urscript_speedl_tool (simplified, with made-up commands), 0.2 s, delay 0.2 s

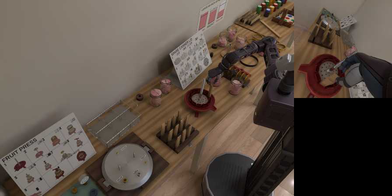R 427 1133 1173, -1 100 0, -97 -1 -22, 20, tips 13 23 105, 20 55 105, 6 56 106, -8 33 55, -18 33 50. Base. Camera 1331, 0 74 68, 100 0 0

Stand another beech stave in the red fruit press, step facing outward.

speedl(in_tool([0.192, 0.129, 0.016, 0.00, -0.01, 0.44]), a=5)
rq_move(191)
set_thumb([0.000, 0.000, 0.000])
set_index([0.000, 0.000, 0.000])
set_middle([0.000, 0.000, 0.000])
set_ring([0.000, 0.000, 0.000])
set_little([0.000, 0.000, 0.000])
set_base([0.000, 0.000, 0.00])
